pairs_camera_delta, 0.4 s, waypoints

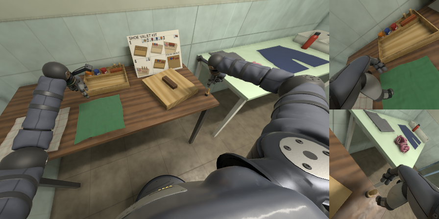R 315 -175 739, 0 62 79, 75 -52 42, 38, tips 15 20 124, 24 73 125, 7 73 125, -10 40 66, -22 39 60. L -445 -95 619, 0 61 79, 55 66 -51, 51, tips 15 -14 124, 24 -79 125, 7 -80 126, -10 -40 66, -21 -40 59. Base. Head -22 52. Camera 584, 0 -62 -79

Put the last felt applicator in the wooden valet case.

R: position x=-1 y=+3 z=+3 rotation rx=+0.1 ry=+0.0 rz=-0.2 grip=-2 thumb thumb_x=+0 thumb_y=+2 thumb_z=+0 index index_x=+0 index_y=-2 index_z=+0 middle middle_x=+0 middle_y=-2 middle_z=+0 ring ring_x=+0 ring_y=+0 ring_z=+0 little little_x=+0 little_y=+0 little_z=+0 | L: position x=+0 y=+0 z=+0 grip=+1 thumb thumb_x=+0 thumb_y=+0 thumb_z=+0 middle middle_x=+0 middle_y=+0 middle_z=+0 little little_x=+0 little_y=+0 little_z=+0 | base forward=+0 left=+0 turn_left=+0.0 | head pan=+0.1 tilt=+0.0
